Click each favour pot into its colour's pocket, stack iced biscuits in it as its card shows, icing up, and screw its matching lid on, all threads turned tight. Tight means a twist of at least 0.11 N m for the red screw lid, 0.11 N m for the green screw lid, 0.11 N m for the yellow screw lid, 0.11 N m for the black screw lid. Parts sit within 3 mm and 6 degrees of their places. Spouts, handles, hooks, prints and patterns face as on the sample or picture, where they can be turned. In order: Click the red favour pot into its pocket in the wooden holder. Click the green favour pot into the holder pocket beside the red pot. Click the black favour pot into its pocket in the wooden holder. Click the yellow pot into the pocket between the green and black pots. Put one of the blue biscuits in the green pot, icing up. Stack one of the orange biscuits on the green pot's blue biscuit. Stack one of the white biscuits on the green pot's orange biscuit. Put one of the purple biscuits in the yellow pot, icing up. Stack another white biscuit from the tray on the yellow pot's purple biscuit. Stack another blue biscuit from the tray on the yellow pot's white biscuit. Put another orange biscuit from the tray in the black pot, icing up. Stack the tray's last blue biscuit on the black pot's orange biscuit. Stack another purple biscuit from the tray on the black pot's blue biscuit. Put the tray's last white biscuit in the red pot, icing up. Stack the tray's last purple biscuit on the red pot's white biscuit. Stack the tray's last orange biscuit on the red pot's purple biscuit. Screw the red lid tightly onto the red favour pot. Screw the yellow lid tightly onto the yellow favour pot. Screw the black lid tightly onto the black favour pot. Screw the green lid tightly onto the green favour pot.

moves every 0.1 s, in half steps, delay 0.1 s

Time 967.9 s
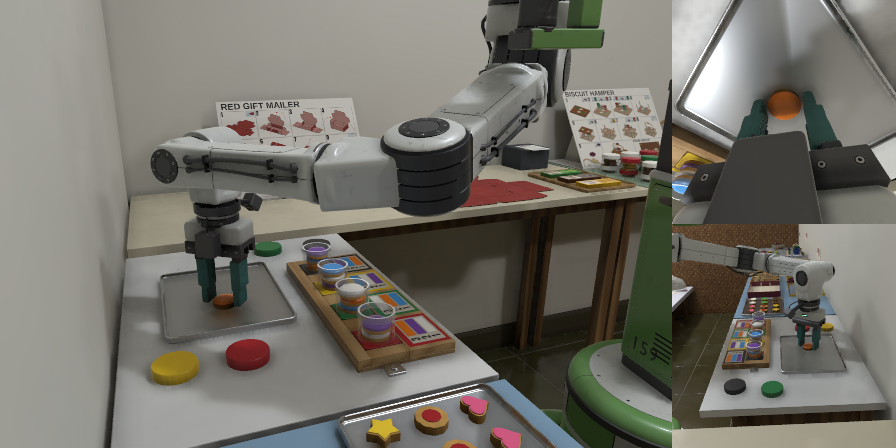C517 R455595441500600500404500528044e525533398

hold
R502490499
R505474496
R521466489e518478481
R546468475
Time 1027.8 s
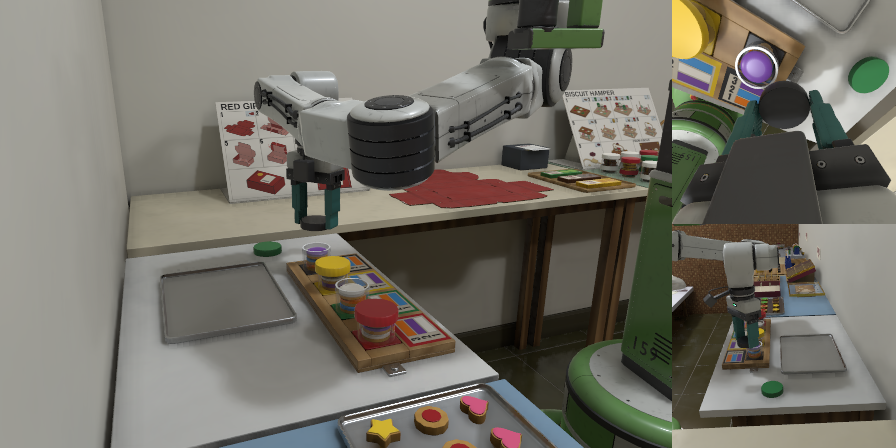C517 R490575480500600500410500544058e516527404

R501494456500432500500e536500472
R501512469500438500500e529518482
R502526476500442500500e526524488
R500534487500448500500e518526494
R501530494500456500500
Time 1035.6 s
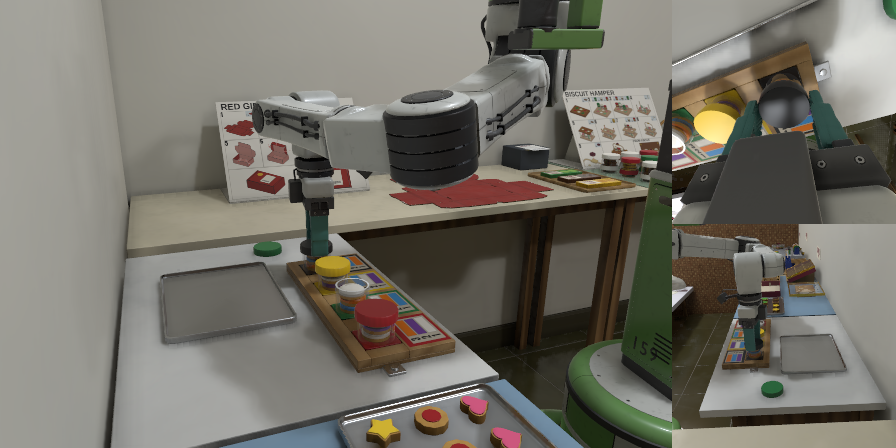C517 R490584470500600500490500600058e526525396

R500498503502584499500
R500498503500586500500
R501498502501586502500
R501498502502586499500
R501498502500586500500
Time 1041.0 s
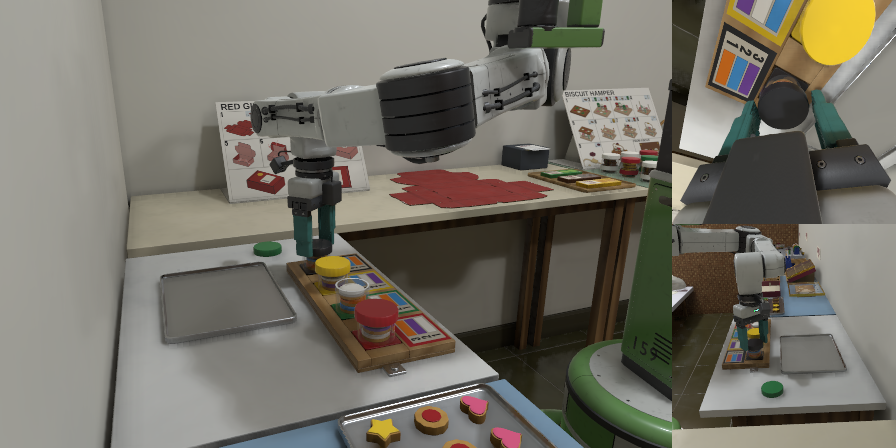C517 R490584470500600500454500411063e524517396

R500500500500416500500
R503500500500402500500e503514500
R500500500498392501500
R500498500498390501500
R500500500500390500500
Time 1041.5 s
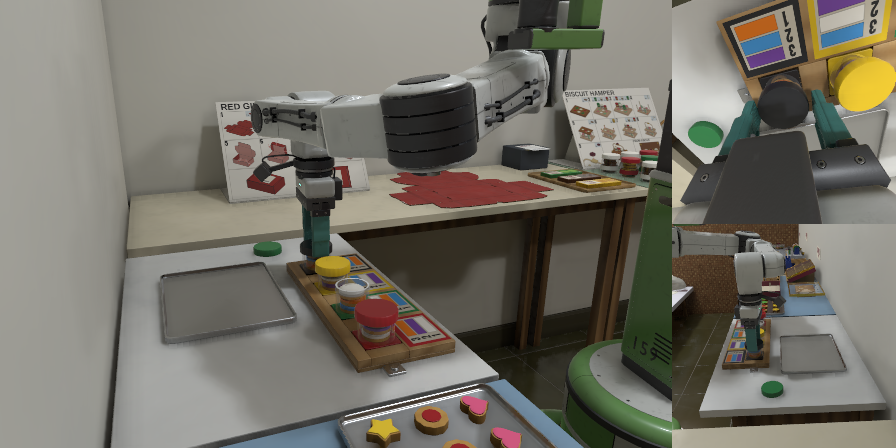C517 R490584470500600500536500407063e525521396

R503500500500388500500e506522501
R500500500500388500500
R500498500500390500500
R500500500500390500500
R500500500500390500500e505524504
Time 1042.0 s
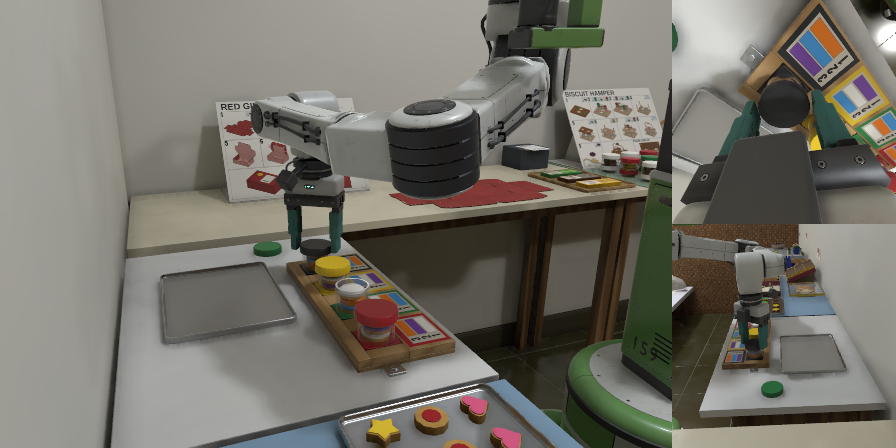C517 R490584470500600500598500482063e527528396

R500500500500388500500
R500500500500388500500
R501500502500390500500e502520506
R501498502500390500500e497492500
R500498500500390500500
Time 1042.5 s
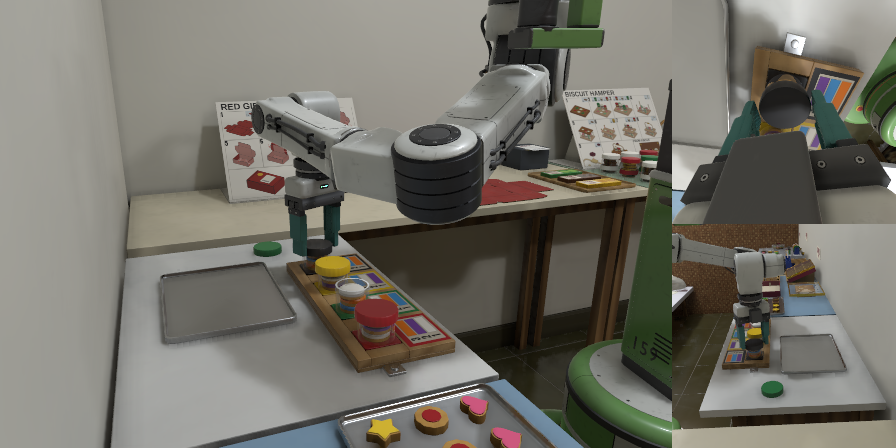C517 R490584470500600501566500575063e528535397

R500500500500390500500e501508502
R500500500500390500500e497492500
R500498500500392500500e497494500
R501500502500404500500
R501500502500426500500e500502500
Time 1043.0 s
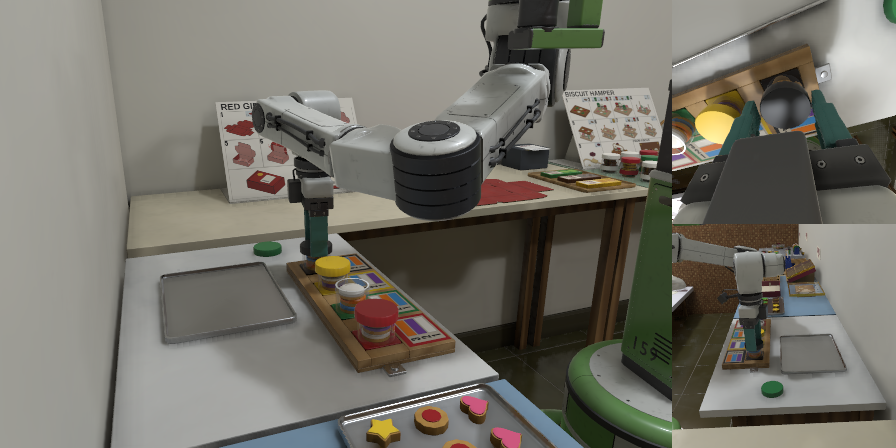C517 R490584470500600500472500596063e528534397

R500498500500450500500e496478495
R499500498500472500500
R500500500500488500500
R500498500500496500500
hold
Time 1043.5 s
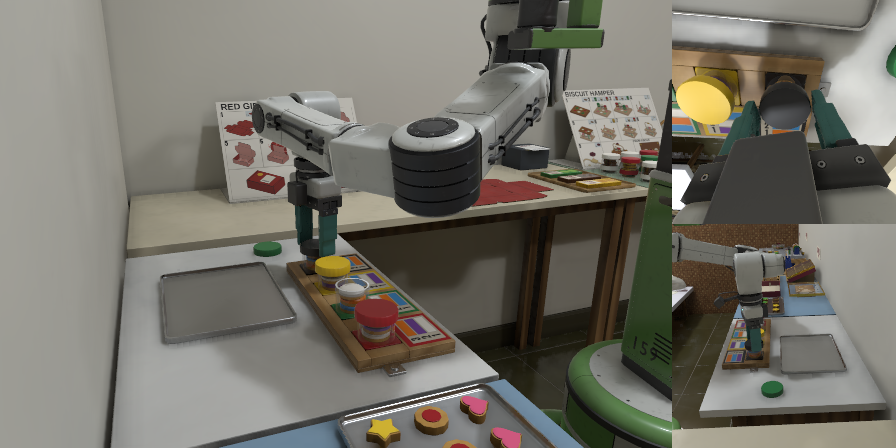C517 R490584470500600500442500582063e528533397

R500500500
hold
hold
R500500500500500500493
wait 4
R501500502500512500500
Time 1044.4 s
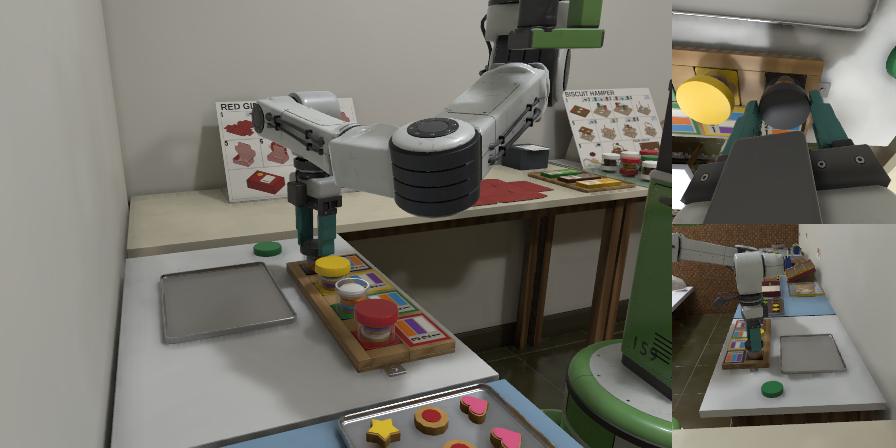C517 R490584470500600500442500582058e528533397

R501500502500528500500
R502500499500552500500
R502500499500572500500
R502500499500582500500
R500500500500586500500
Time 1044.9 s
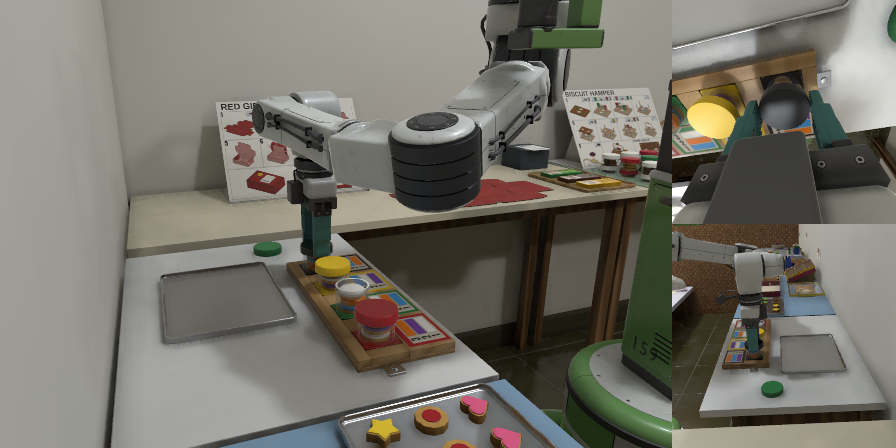C517 R490584470499600500474500597058e527531396

R500500500500586500500
R500500500500586500500
R500500500500584500500
R500500500498584501500
R500500500498586501500
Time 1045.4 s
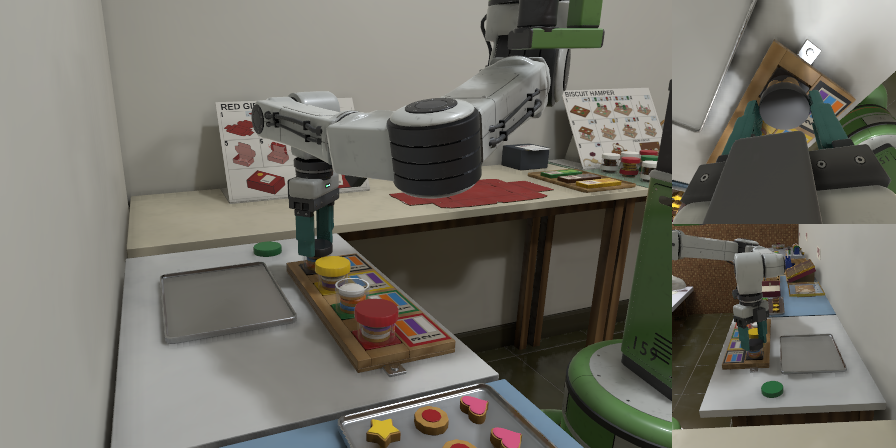C517 R490584470500600501550499586058e527527396

R500500500500586500500
R500500500500584500500
R500500500500584500500
R500500500500586500500
R502498499500586500500
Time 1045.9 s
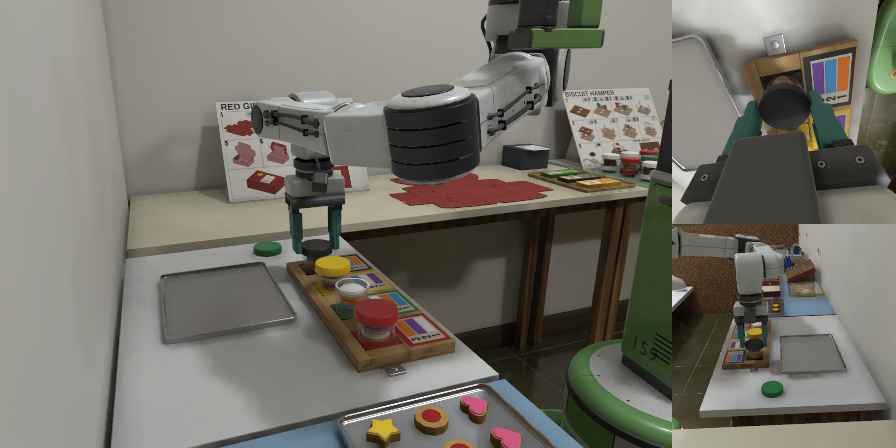C517 R490584470500600501597499525058e526523395

R502498499498584501500
R501500502498578501500
R501500502500570500500
R500500500502560499500
R500498500500552500500
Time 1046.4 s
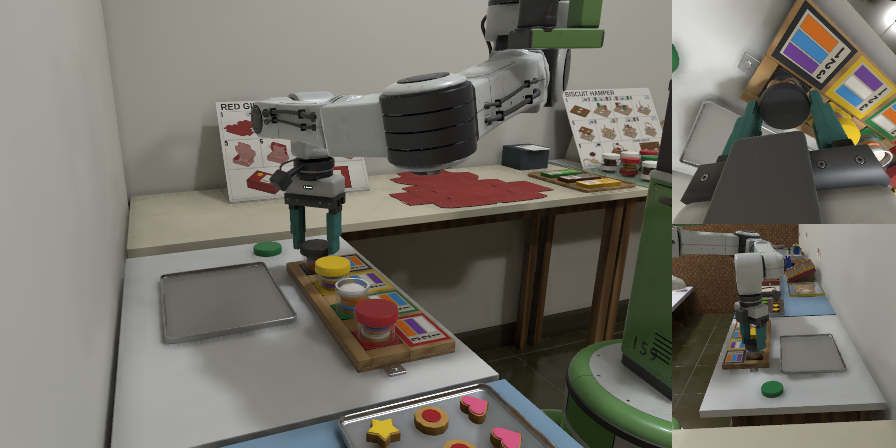C517 R490584470501600500589500454058e525520396

R500498500500546500500
R500500500501546502500
R500500500501546502500
R500500500500546500500
R500500500500538500500
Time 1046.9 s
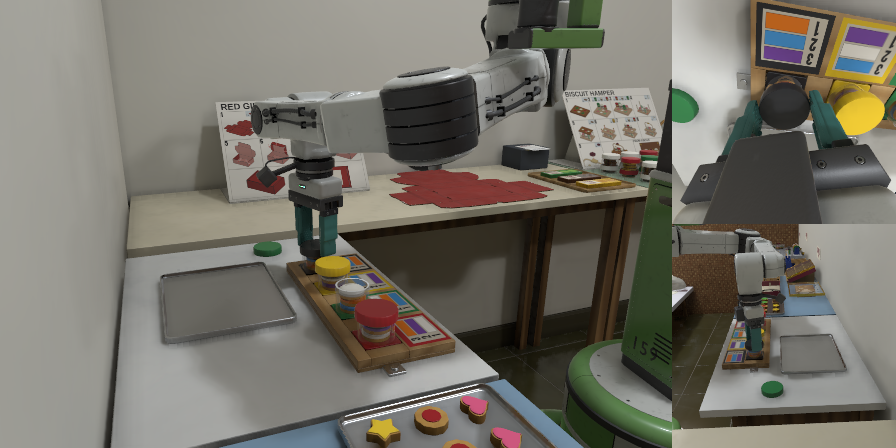C517 R490584470500600501559501419058e525519395

R500500500500486500500
hold
hold
hold
hold
R500500500500504500500
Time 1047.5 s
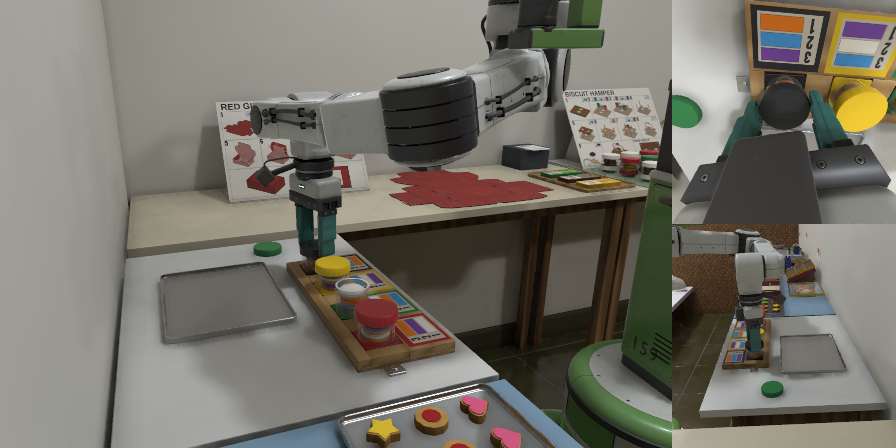C517 R490584470501600501557500418058e525519395

R500500500500518503500
R500500500500528503500
R500500500498528501500
R500500500498520501500
R500498500500510500500
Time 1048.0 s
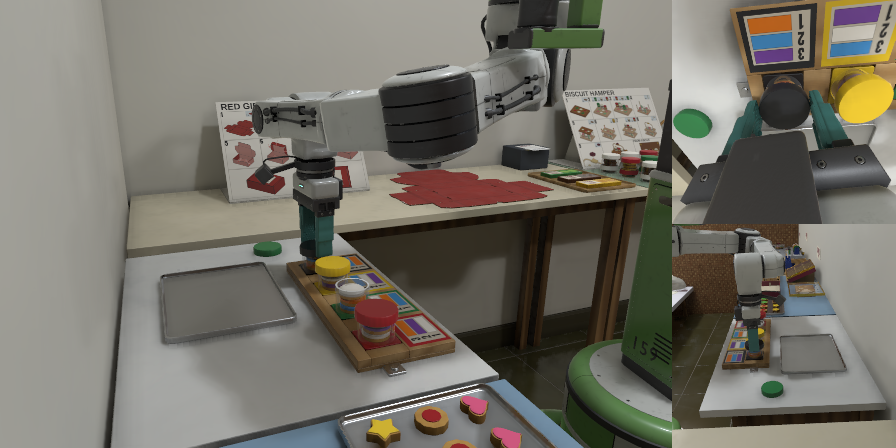C517 R490584470500600500542500409058e525518395

R500498500500504500500
hold
hold
R500498500500502500507
hold
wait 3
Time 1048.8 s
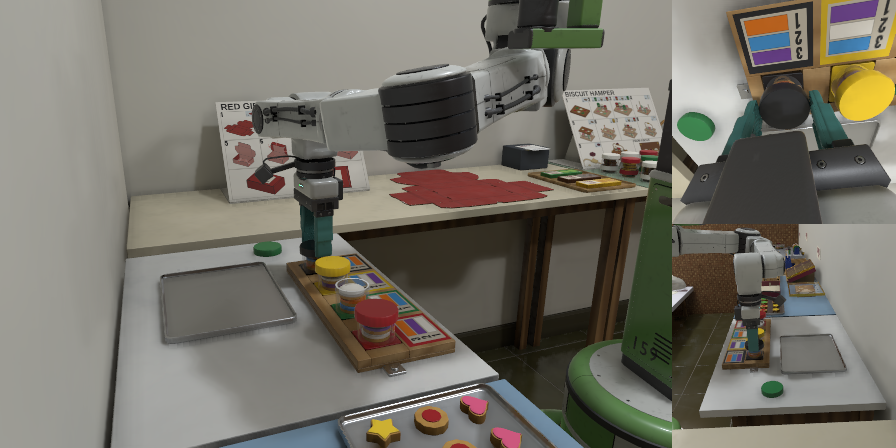C517 R490584470500600500539500408058e525518395

R500500500
R500500500500484500500
R500500500500448500500
R500500500500416500500e501512502
R501500502500404500500
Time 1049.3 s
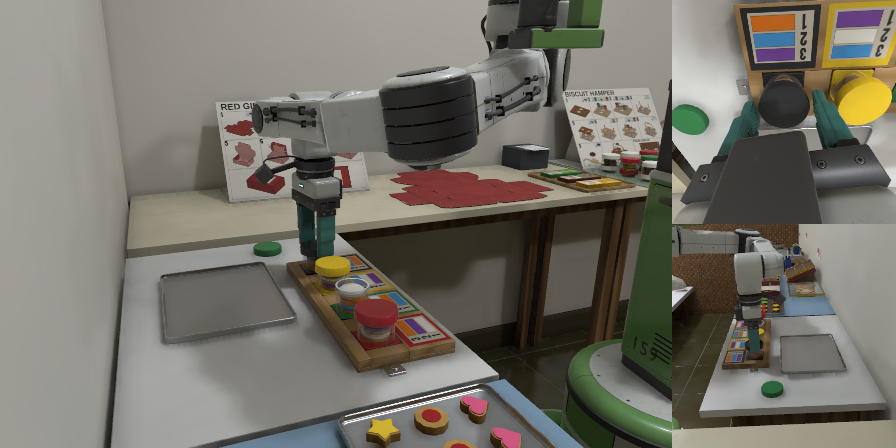C517 R490584470500600500554500416065e525519395

R501504502500416500500
R502514499500454500500
R500524500500486500500
R500528500
R500528500
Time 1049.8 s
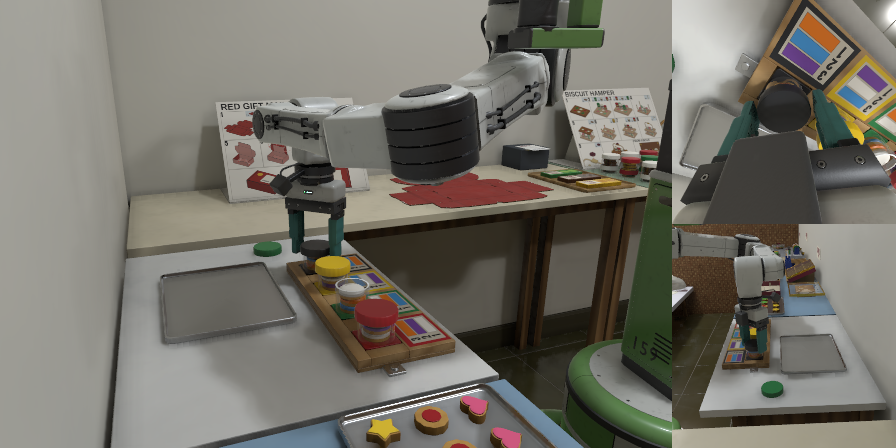C517 R490587470500600500591500458065e526524396

R500522500
R500514500
hold
hold
R500500500
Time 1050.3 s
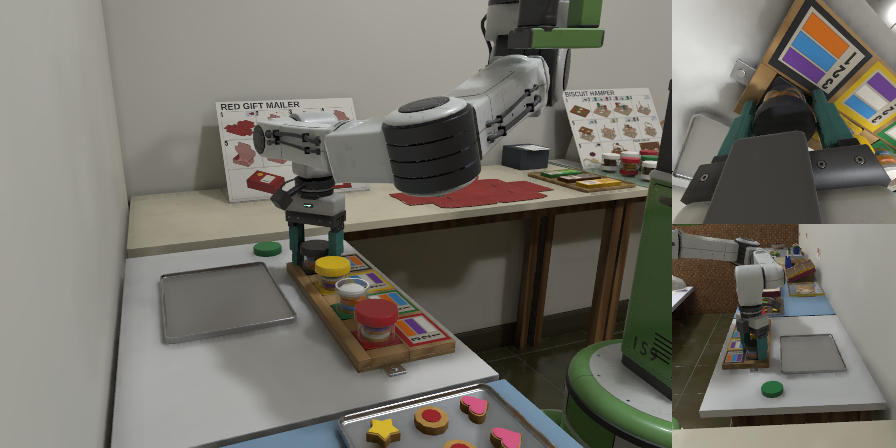C517 R490592470500600500590500457065e526527396

hold
R500500500500500500490
hold
hold
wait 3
R501494502500500500496
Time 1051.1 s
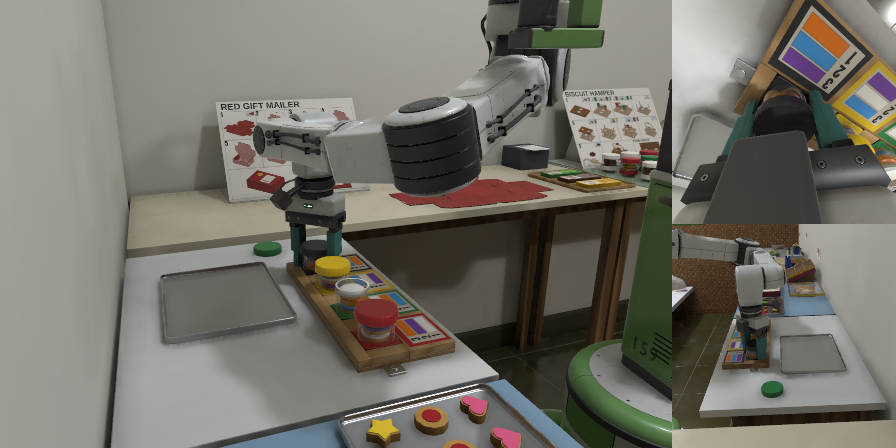C517 R490592470500600500590500457058e526527396

R501484502
R500474500
R500470500
R500476500
R500488500
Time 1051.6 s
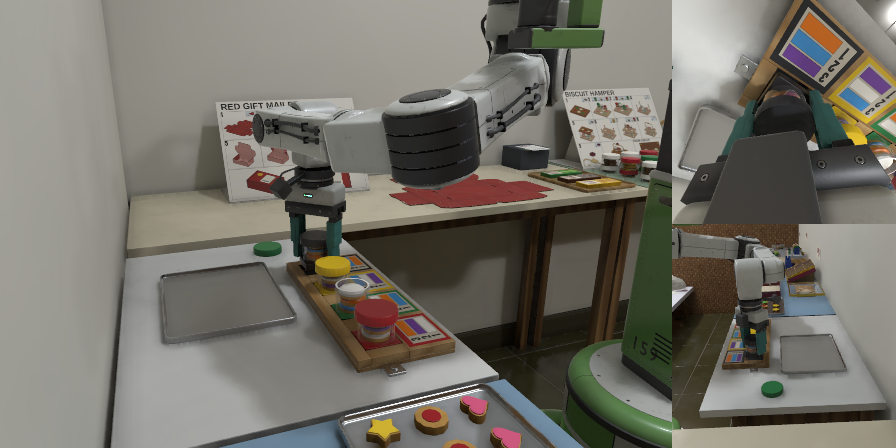C517 R490587470500600500590500457058e526525396

hold
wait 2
R501502502
R501506502
R500508500
R500510500e498498501
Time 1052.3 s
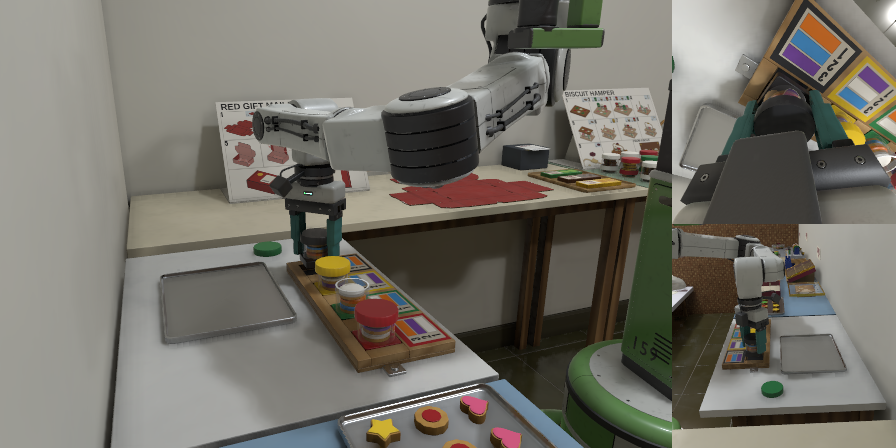C517 R490587470500600500590500457058e526524396

R502510499
R502510499
R500510500
R500510500
R500510500
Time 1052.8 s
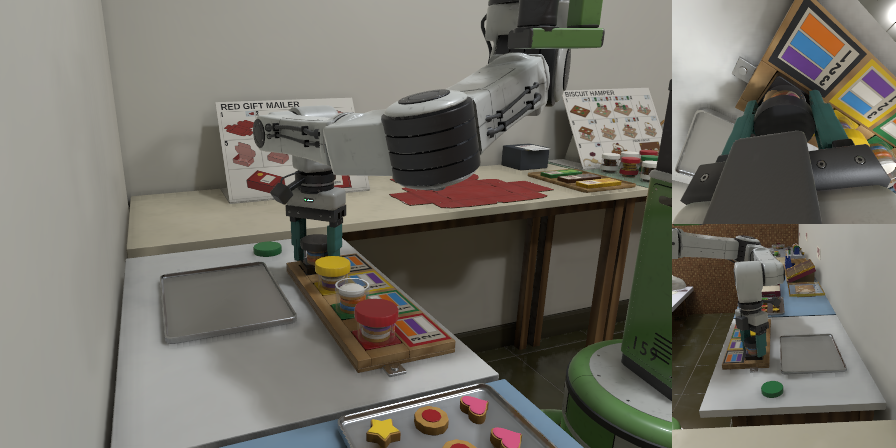C517 R490590470500600500590500457058e526525396

R500512500
R500512500
R500510500
R500512500
R500518500
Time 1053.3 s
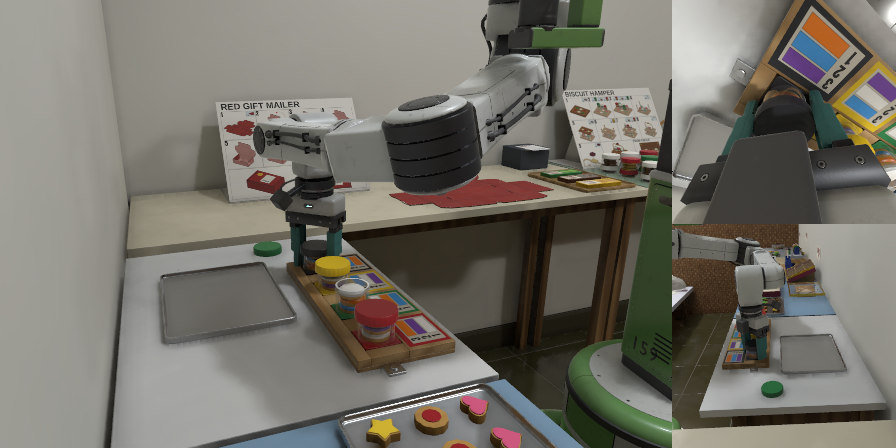C517 R490592470500600500590500457058e526527396

R500522500
R500526500
R500530500
R500500500
hold
hold
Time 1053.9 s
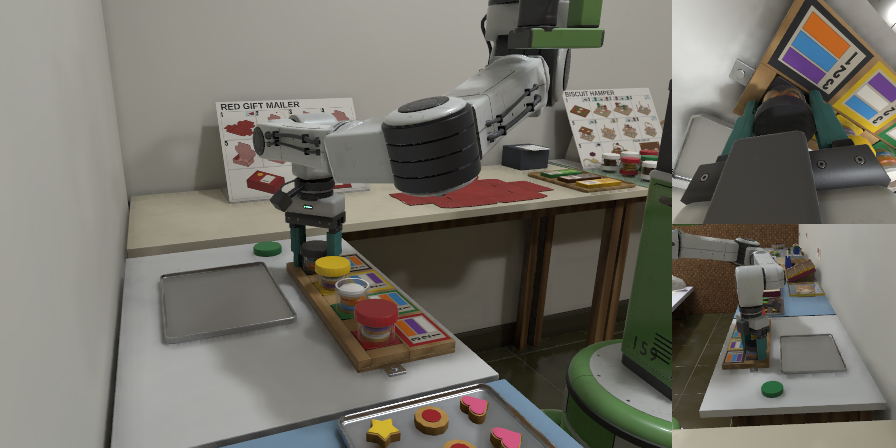C517 R490593470500600500590500457058e526527396

hold
hold
hold
R501498502
R501496502
hold
hold
R500498500
hold
hold
hold
R500500500500500500510
R500500500500500500506
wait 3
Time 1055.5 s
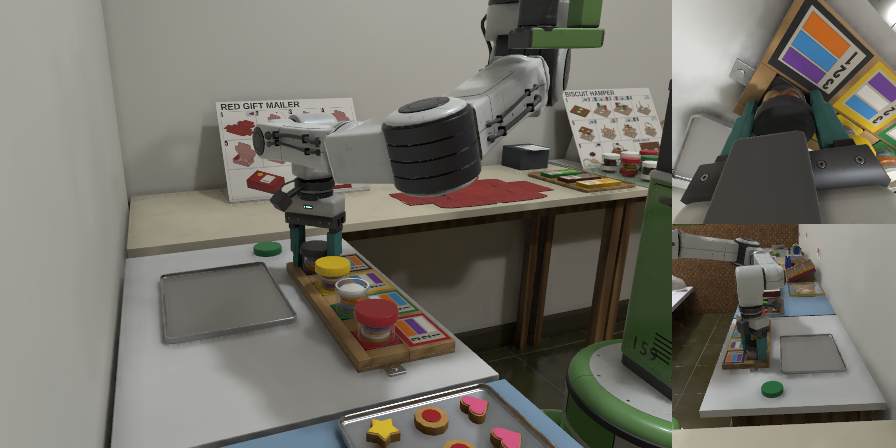C517 R490593470500600500590500457064e526527396

hold
hold
hold
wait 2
R501480502
R501458502500498500500
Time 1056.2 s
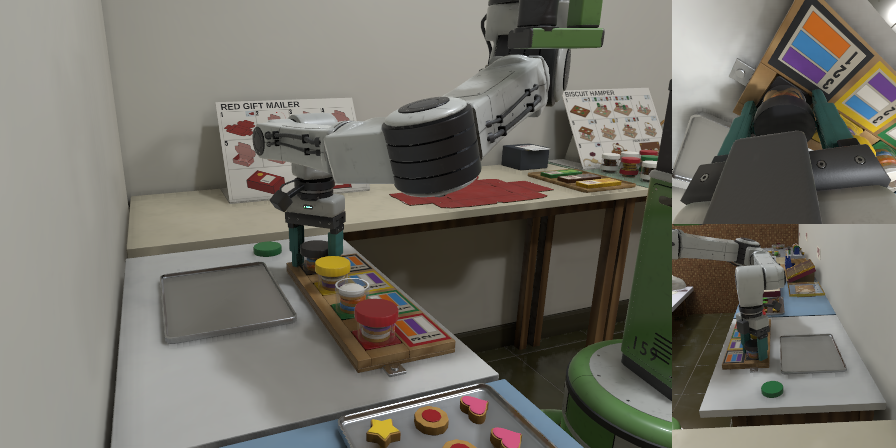C517 R490592470500600500590500457064e526527396

R501444502500492500500
R497444502500486500500
R493452510500470500500
R486464518500454500500
R479480529500442500500e467492523
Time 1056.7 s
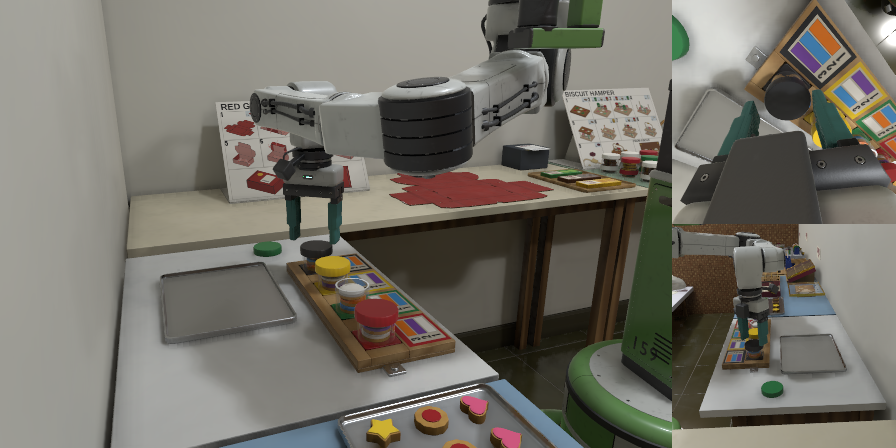C517 R489579472500600500596500473064e524521396

R471492538500434500500
R463504546500422500500
R457514553500412500500
R457518556500406500500e452524552
R456520557500402500500e453520557
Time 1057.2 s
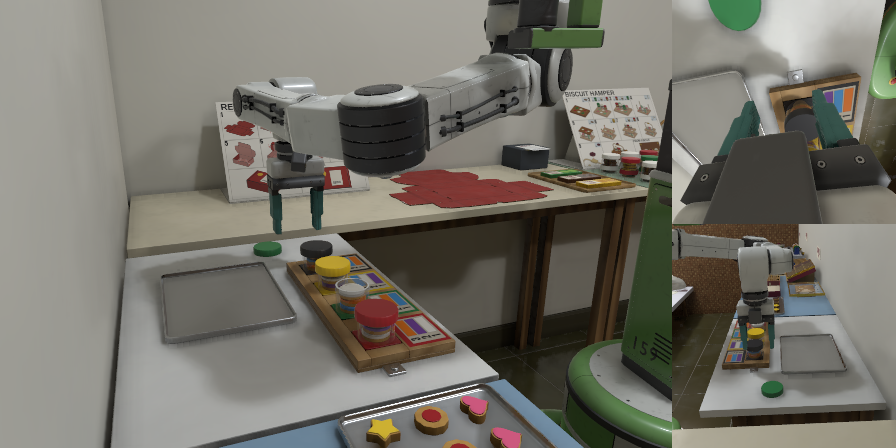C517 R480579483500600500591500542064e513524406

R456520557500402500500
R456520557501402502500
R456522557501402502500
R459522555500406500500e468522557
R467522543500422500500
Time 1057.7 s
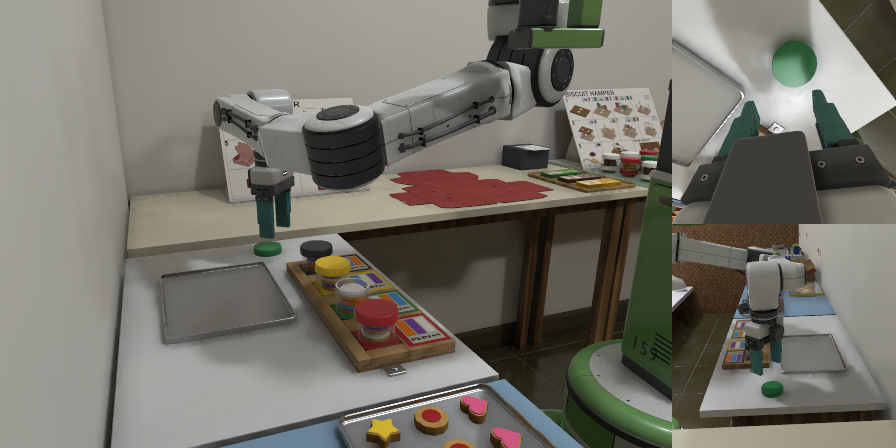C517 R468585498501600500523500597064e502531421

R476520528500442503500
R488512514500468503500
hold
hold
hold
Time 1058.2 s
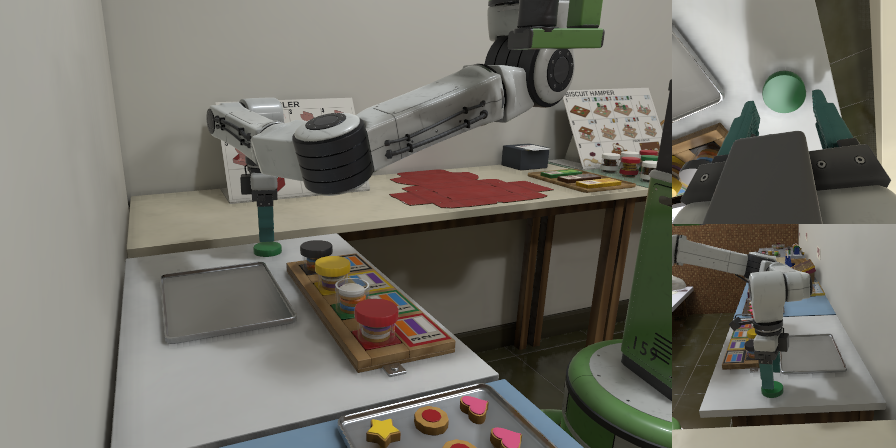C517 R463588503500600500487500599064e499534429

R502510499
R502522499
R501528502
R500528500
R500526500
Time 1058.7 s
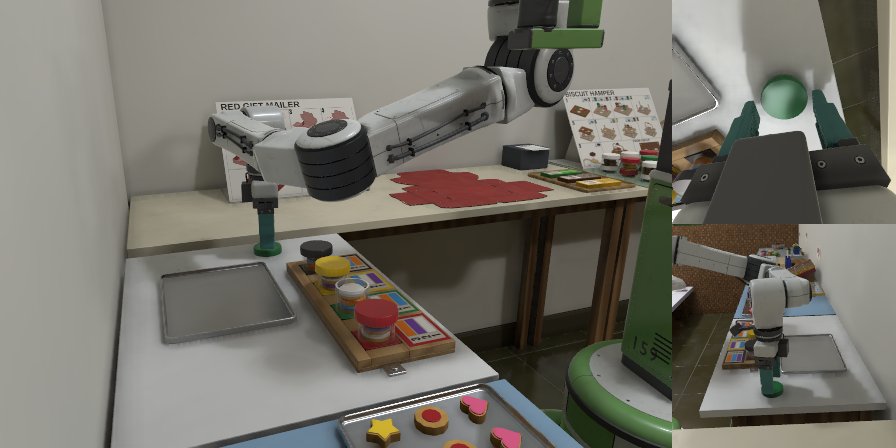C517 R463593504500600500488500599064e499537429

R500520500
R500510500
hold
hold
R500500500500500500492
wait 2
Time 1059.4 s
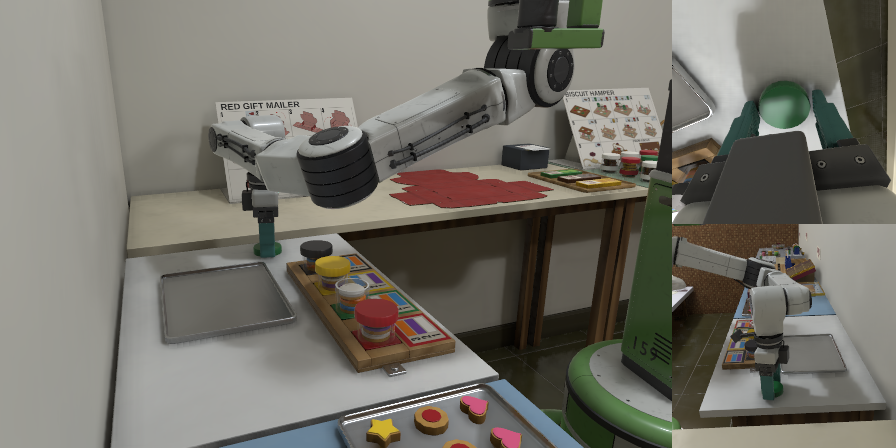C517 R463597503500600500488500599064e500539429

hold
hold
hold
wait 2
R500480500
R502458499500498500500e492474496
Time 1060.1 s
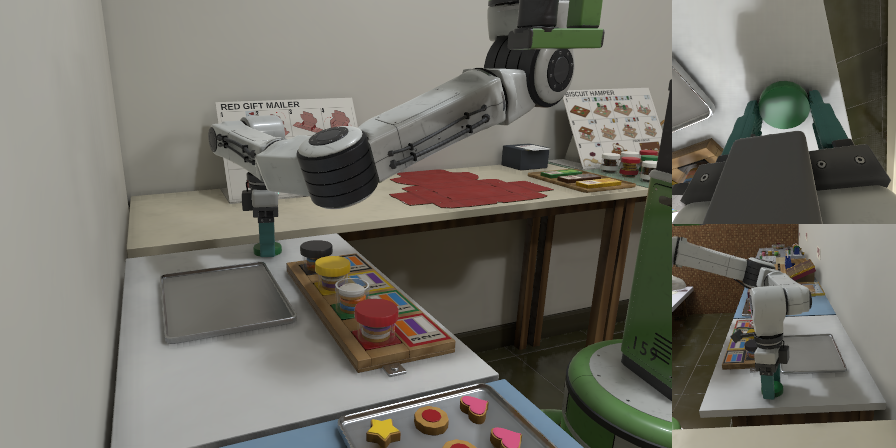C517 R463596503500600500488500599058e500539429

R502438499500492500500e491466495
R504430495502482499500e492464493
R511438484500470497500e502476483
R519452465500460500500e514488469
R530468447500448500500e529496450
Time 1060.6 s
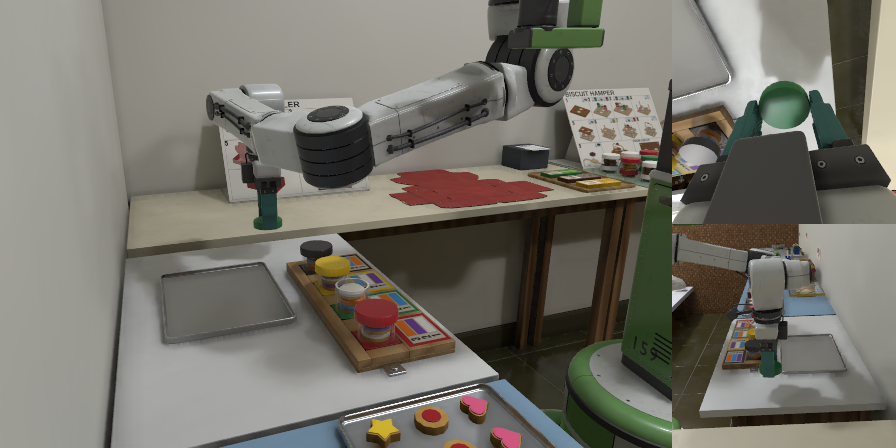C517 R465581501500600500471500596058e499532427

R539482429500440500500e542482430
R547492416500432500500e558484418
R552498407499426498500e569498419
R554498403499424498500e578486415
R554498403500422500500e586484418
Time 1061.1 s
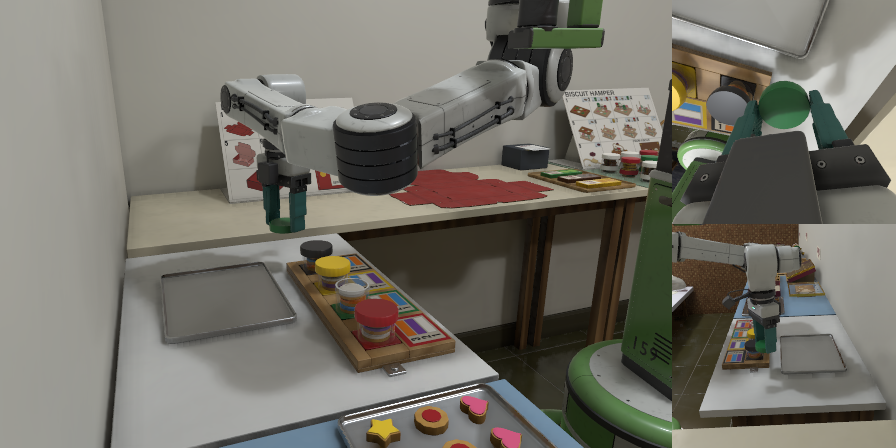C517 R477577480500600500422500562058e512529409

R554498403500422500500e595500427
R554500403502422499500e604512435
R554500403502424499500
R554498403499424498500
R554498403499422498500
